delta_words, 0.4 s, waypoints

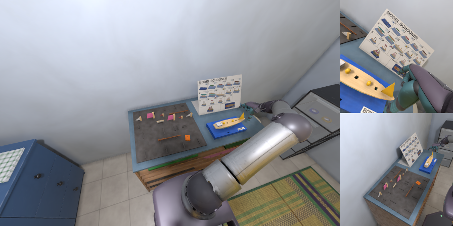R 552 659 592, -5 99 10, -26 -11 96, 66, tips 15 -9 124, 15 101 124, 6 44 74, -10 41 66, -21 39 59. Base. Head -16 47. Camera 813, 0 74 67, 100 0 0

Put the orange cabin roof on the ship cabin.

R left 121 down 10 near 31 tipnear 1 ccw 21 tipright 1 close 33t500522486i501477484m500500500r500500500l500500500
